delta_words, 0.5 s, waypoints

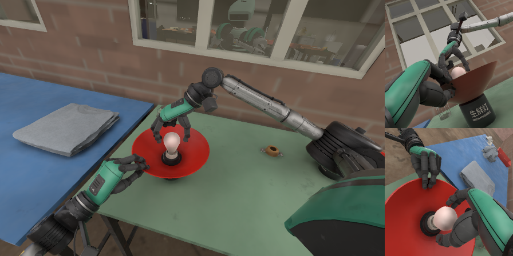R -34 324 374, 2 100 -1, -100 2 -4, 67, tips 15 6 124, 24 87 125, 6 88 125, -10 41 64, -22 40 58. L -109 372 291, 60 38 70, -18 92 -35, 0, tips 15 -42 123, 24 -51 125, 6 -54 124, -10 -43 56, -22 -42 51. Base. Head -32 28. Camera 488, 5 60 80, 100 -9 0

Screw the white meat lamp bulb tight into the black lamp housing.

R down 3 near 1 tipnear 1 ccw 47 tipleft 1 close 1t500501500i500500500m500500500r500499502l501499502 L right 0 tipaway 0t508464478i492526485m498522484r500500500l500500500 B500500500 E500500
